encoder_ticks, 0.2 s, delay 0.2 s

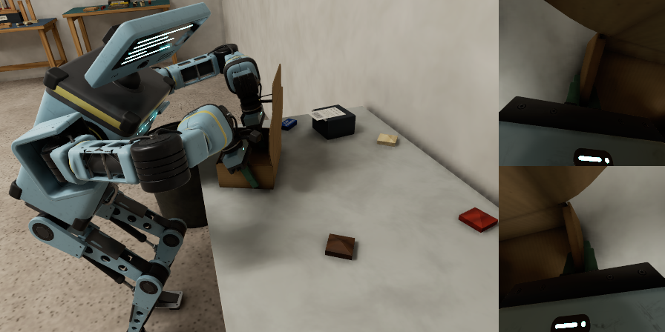R joints 141 30 -102 120 72 -81 96, 515 -93 824, 44 -2 -90, -5 -100 0, 9. L joints 137 39 -96 114 86 -84 73, 514 147 824, 21 -1 -98, -4 -100 0, 9. Torso joints 256. Base. Camera 647 -956 1396, -14 85 -51, 99 12 -7
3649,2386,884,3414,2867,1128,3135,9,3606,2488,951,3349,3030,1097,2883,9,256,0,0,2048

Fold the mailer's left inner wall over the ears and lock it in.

3644,2386,873,3422,2839,1131,3146,0,3599,2510,933,3438,2872,1129,2971,9,255,0,0,2048
